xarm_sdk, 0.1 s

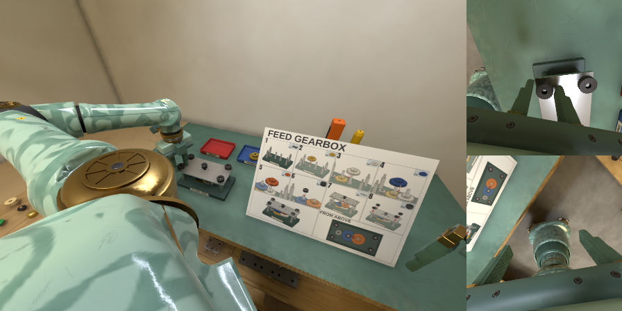R 410 -26 249, 0 0 -100, 0 -100 0, 110. L 178 584 99, 0 0 -100, 94 33 0, 35. Base. Head 62 39. Camera 131 76 525, 37 69 -63, 88 -47 0
right.set_servo_cartesian([410.4, -26.4, 249.4, -180.0, 0.0, 0.0])
right.set_gripper_position(850)
left.set_servo_cartesian([177.8, 584.3, 98.6, -179.9, 0.0, 109.3])
left.set_gripper_position(268)
base.move(0.0, 0.0, 0.0)
head.move(62.0, 38.8)

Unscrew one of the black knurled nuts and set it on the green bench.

right.set_servo_cartesian([410.7, -26.4, 249.1, -180.0, 0.0, 0.0])
left.set_servo_cartesian([178.1, 584.5, 99.2, -179.9, 0.0, 81.2])
base.move(-0.1, 0.0, 0.0)
